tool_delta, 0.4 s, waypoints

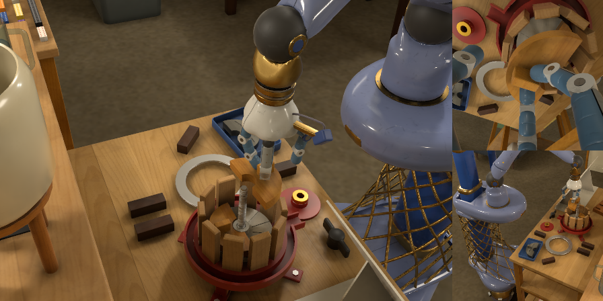R 83 612 631, 0 100 1, -92 0 -39, 40, tips 0 -58 146, 11 5 146, -13 7 147. Base. Camera 843, 2 68 74, 100 -3 0

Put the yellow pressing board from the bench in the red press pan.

R505501558500502507485t500500500i494499498m506499498 B500500500
